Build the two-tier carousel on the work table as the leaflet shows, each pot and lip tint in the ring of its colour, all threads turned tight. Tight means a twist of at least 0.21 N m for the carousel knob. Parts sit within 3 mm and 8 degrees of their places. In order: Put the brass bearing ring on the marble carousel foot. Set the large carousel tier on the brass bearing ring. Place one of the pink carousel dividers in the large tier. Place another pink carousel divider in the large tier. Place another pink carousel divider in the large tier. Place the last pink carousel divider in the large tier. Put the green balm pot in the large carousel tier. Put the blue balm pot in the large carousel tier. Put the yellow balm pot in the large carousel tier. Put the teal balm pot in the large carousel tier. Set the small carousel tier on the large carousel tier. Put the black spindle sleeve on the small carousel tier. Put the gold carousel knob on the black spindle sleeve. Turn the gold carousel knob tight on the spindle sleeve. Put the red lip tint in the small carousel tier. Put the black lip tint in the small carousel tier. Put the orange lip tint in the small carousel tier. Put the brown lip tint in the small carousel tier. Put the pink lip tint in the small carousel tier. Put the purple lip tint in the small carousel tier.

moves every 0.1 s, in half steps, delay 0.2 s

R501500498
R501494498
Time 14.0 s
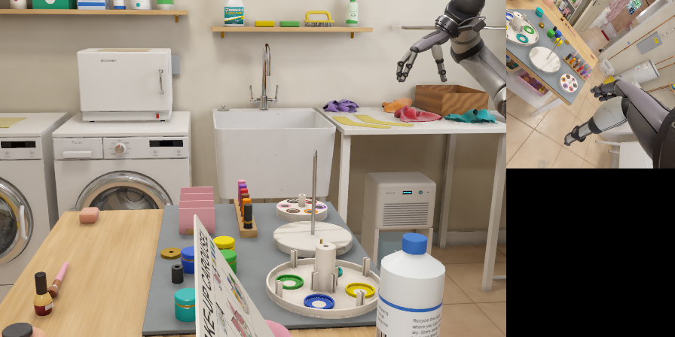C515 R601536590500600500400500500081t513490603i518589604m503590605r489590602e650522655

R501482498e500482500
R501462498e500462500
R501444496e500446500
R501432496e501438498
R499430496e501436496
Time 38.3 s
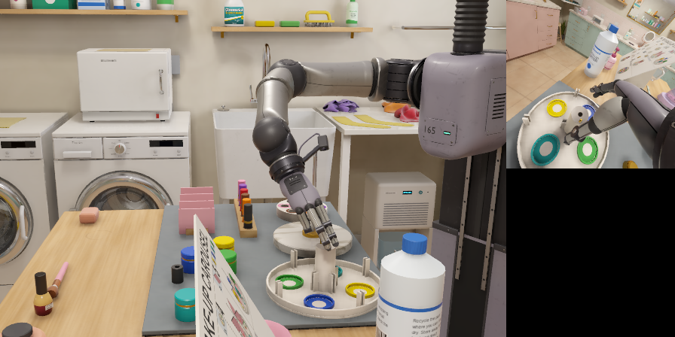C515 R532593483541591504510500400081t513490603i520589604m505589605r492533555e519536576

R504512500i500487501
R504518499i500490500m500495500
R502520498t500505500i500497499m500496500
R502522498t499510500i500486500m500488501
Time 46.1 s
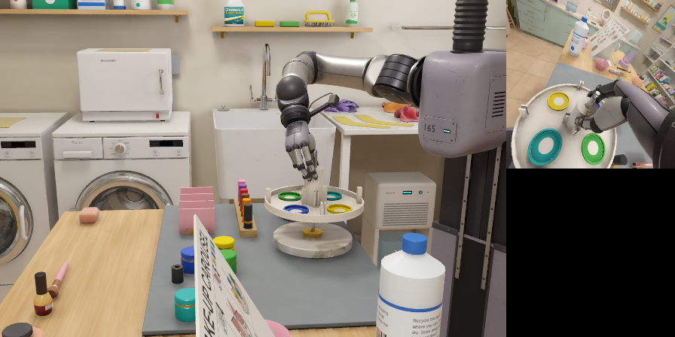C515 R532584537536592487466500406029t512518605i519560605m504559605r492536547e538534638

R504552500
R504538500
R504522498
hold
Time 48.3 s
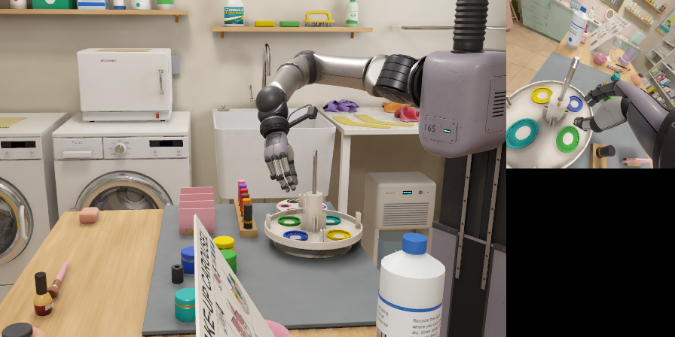C515 R516587542532594491474499404029t513518605i519560606m505558605r492534555e535534635

R364518524505470529500t501510498i500495499m500495499r500500499
R364522524504468531500t500501500i500501500m500500501r499500500
R366522524502470531500t501509498i500496499m500496499r500500499
R374526523500470530500t499498501i500501501m500501501r500500501
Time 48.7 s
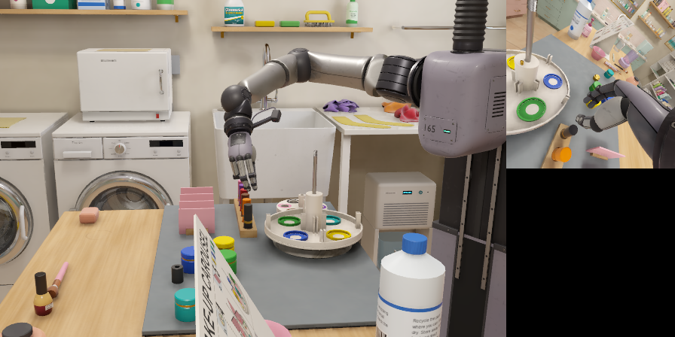C515 R494590546519598497490499401018t513525604i520555604m505555604r492534555e529532626

R389526521501474526500t500505499i500498500m500496499r500500499
R417530516500480520500t499496501i500501501m500502501r500500501
R446532512500488514500
R473524507
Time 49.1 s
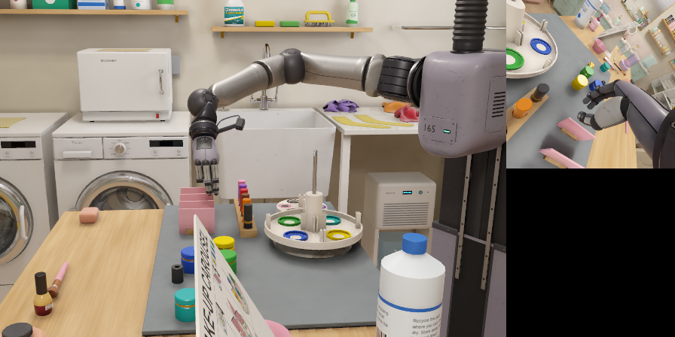C515 R472595550504600500507500400014t513527603i520554605m505553605r491534555e524533616

hold
hold
hold
hold
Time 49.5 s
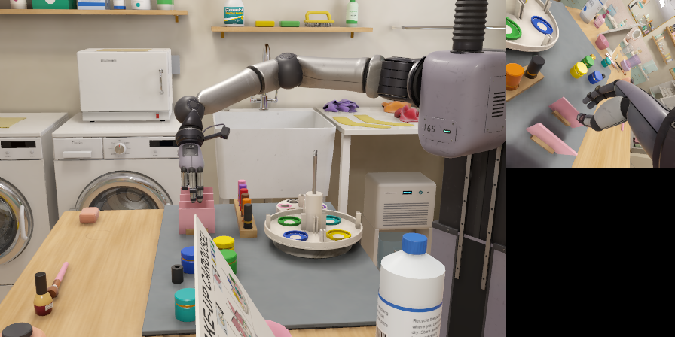C515 R469598551500600500510500400019t512524604i520555605m505555605r491534556e522534614

R502512496
R501526494
R503540494t501504499i500498499m500498499r500500499
R502544496t500502500i500497500m500497500
R502540498t500504500i500496500m500495500
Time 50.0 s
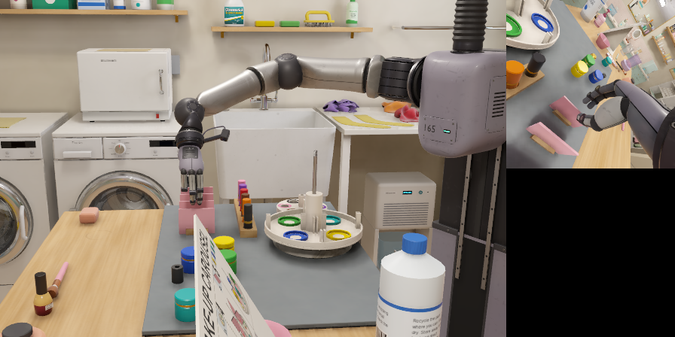C515 R468602550500600500509500400018t512524604i520555605m505555605r491534556e522536613

R502530500t500502501
R502518500t500502501i500496500m500496500
Ri500499500m500499500
R502502498t500504499i500498499m500497499
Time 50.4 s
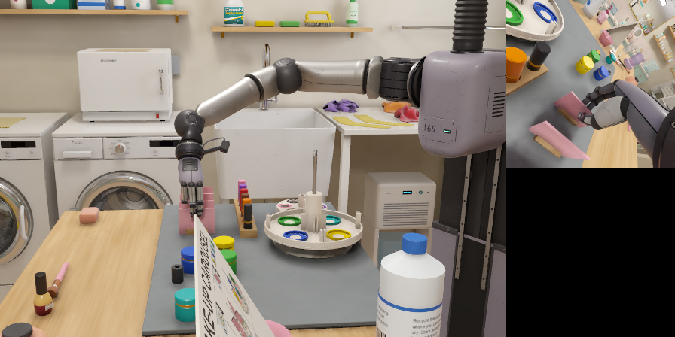C515 R468607550500600500509500400011t513527604i520551605m505551605r491534555e522538611

Rt500504500i500497500m500497500
Rt500505500i500496500m500495500
hold
Rt500505500i500495500m500495500
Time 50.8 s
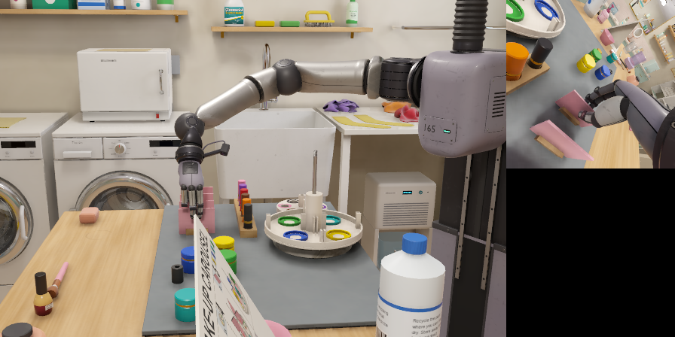C515 R468608550500600500510500400004t513531605i520548605m505547605r491534555e521538611

Rt500500499m501500500
Rt500503499i500499500m500499499
Rt501508497i499499499m500497498r500500499
Rt501510497r500500497
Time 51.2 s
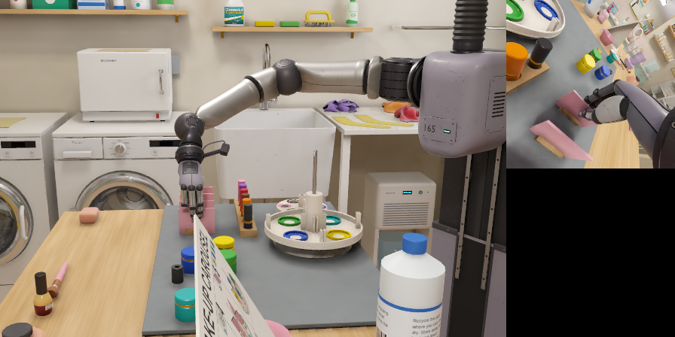C515 R468608550500600500510500400001t513531605i520545606m506545606r491534555e521538611

Ri499498498
R502490498m499496498
R502482498t500507498i500497499r500500498
R502470498r500500498
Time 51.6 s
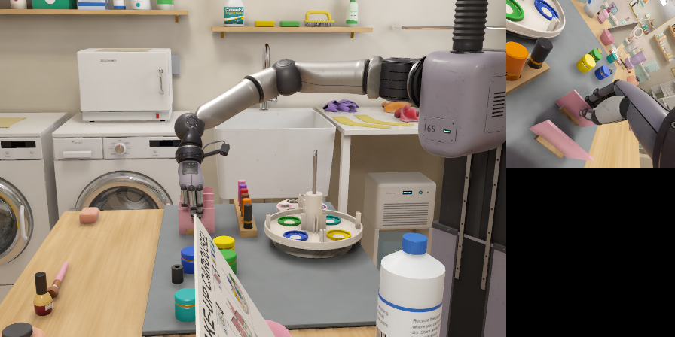C515 R468608550500600500510500400000t513533604i519546605m506545605r491534552e521538611

R504460500498500500500
R508444499t501507498r500501498e507486521
R517428496
R540414489496500500500
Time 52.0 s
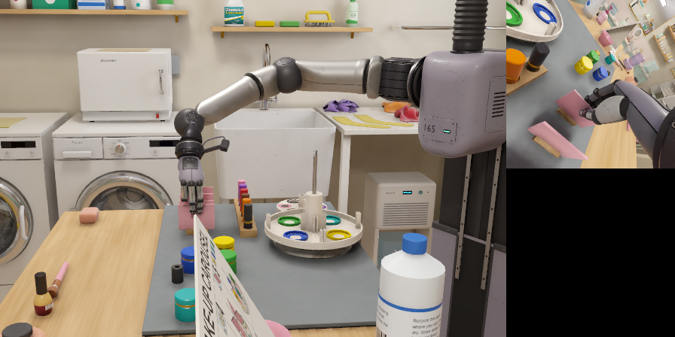C515 R469602550500600499510499400000t513533605i520546605m505545605r491534550e522536613

R565408480
R590418471496500500500r500501499
R609434465496500500500
R621454462496500500500
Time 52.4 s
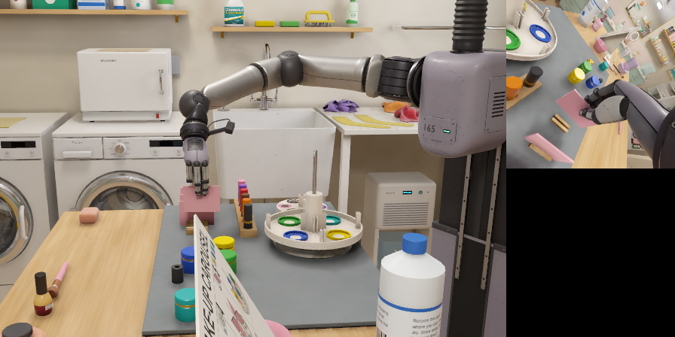C515 R475591548500600498509498400000t513533605i520546605m505545605r491535549e525531620

R628468459496500500500
R632482458496500500500
R632492458496500500500
R619504462496500500500
